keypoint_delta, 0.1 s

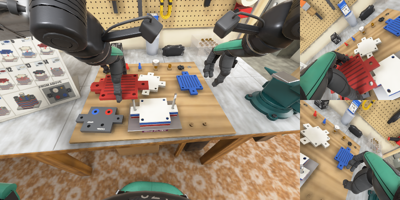R 195 225 292, -1 100 -1, -5 0 100, 30, tips 15 24 124, 23 69 125, 7 69 125, -10 40 66, -21 39 60. L -88 223 265, 1 100 1, 6 1 -100, 96, tips 15 12 123, 21 -104 125, 3 -103 125, -13 -103 122, -27 -97 106. Base. Head 3 44. Camera 392, 0 75 66, 100 0 0

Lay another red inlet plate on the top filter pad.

R535501511500501500500501500t500500500m500500500r500500499l500500500 L552499493502500511503501490t499487503i500507502m500503500r500503501l499499499 B500500500 E500499
